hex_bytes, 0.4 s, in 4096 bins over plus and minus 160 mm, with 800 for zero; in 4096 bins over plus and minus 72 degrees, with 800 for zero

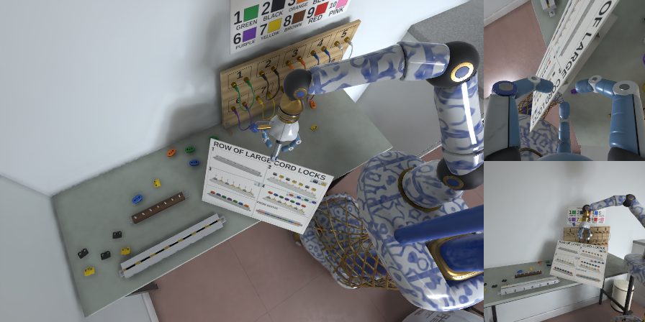R 137 722 359, -8 97 -24, 30 25 92, 37, tips 0 -27 132, 23 13 132, -23 14 133. Base. Camera 1016, 4 91 41, 100 -4 0

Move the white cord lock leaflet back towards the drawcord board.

86A7E0994800800800BCC800800800800800800800800800800800800
